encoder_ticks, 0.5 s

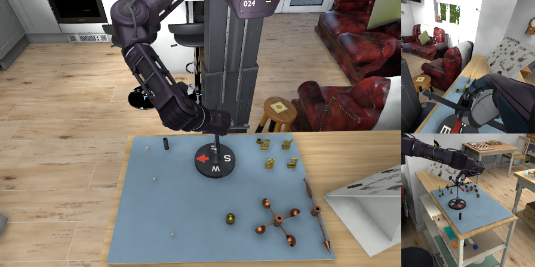R joints 75 52 -100 75 136 -75 -62, 421 -205 202, -51 10 -85, 18 98 1, 21, tips 13 22 104, 20 56 105, 5 56 105, -8 35 48, -18 34 44. Torso joints 888. Base. Camera 907 -346 721, -66 13 -74, 20 98 -1
2905,2644,914,2902,3596,1199,1344,21,13,22,104,20,56,105,5,56,105,-8,35,48,-18,34,44,888,0,0,2048

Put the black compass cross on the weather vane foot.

2789,2556,911,2739,3607,1228,1217,6,15,39,99,19,48,103,5,48,102,-8,35,48,-18,34,44,889,0,0,2048
